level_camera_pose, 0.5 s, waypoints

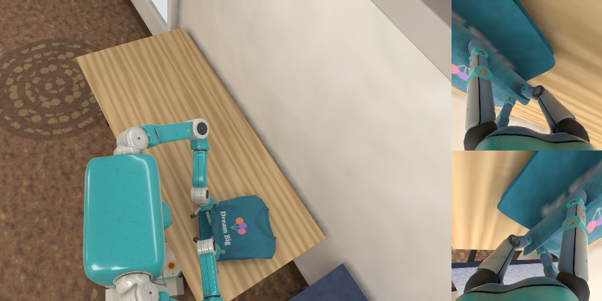R 211 1586 273, 30 95 5, 94 -30 13, 2, tips 0 7 119, 84 0 118, 0 23 121, -75 0 122. L 177 1586 501, 31 95 2, -94 31 -13, 3, tips 0 -9 118, 83 0 119, 0 -25 121, -76 0 122. Base. Camera 1691, 15 88 46, 99 -16 0
R553896318530595505594470513002t500500500i500500500m500500500r500500500 L544897375531595502406531487003t500500500i500500500m500500500r500500500 B500500500

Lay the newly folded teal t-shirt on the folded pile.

R545903317523597503597477513000t500522478i501500499m500462473 L537903374524597501404524487000t500480480i502500499m500537475
